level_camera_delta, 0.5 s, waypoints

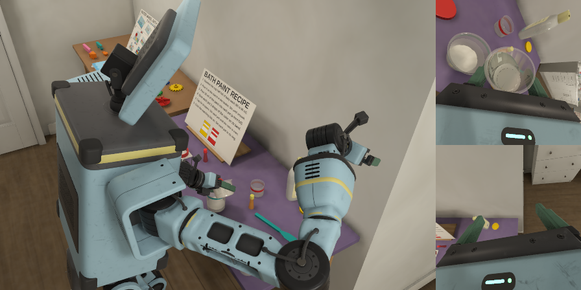R 374 641 812, 61 58 54, 67 -1 -75, 110. L 29 989 1022, 74 62 25, 66 -60 -45, 71. Base. Camera 1127, 0 61 79, 100 0 0

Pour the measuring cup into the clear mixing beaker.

R499501500500500501500 L498496505477500487499 B500499500
